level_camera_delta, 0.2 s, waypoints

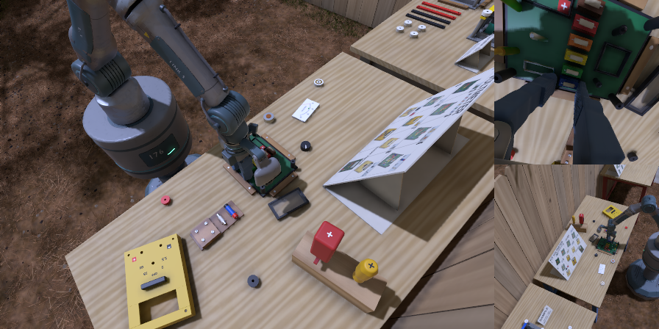R -87 671 400, 4 100 -5, 65 -6 -76, 35. Base. Camera 697, -11 84 54, 99 13 0

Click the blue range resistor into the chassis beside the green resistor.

R501484500500499499500 B500499500
